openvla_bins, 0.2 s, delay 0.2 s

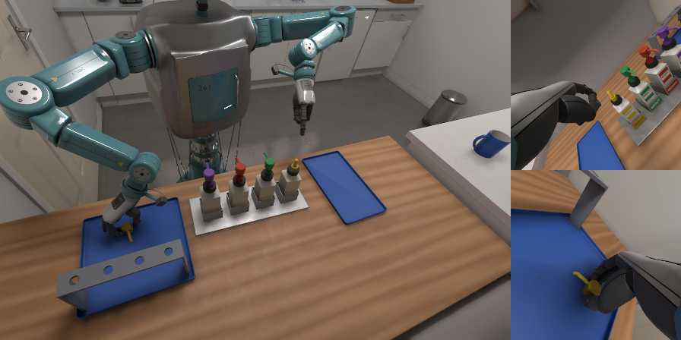R -383 172 722, -10 66 74, -82 37 -44, 27, tips 15 26 124, 24 69 125, 6 68 125. L 144 -149 787, -5 83 56, -19 -56 81, 0, tips 32 -78 95, 29 -110 121, 5 -40 64. Base. Camera 710, 10 -66 -75

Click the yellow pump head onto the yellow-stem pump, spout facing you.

128 128 128 128 128 128 45 128 128 128 128 124 128 128 126 128 128 128 128 128 128 128 0 128 128 128 128 128 128 128 128 128 128 128 128
